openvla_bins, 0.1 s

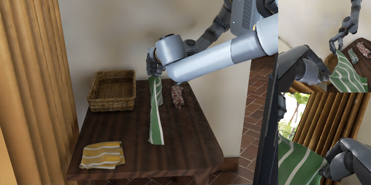R 65 -93 1223, -49 85 -16, -77 -51 -37, 0, tips 15 40 124, 24 50 125, 6 52 126, -13 48 121. L 65 -69 975, -13 66 74, 12 75 -65, 0, tips 14 -45 124, 24 -51 125, 6 -50 126, -13 -47 121. Base. Camera 648, -4 -92 -40

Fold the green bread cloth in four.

128 120 127 129 122 133 0 128 128 128 128 128 128 128 128 128 128 128 128 130 129 128 129 129 129 0 128 128 128 128 128 128 128 128 128 128 128 128 128 128 128
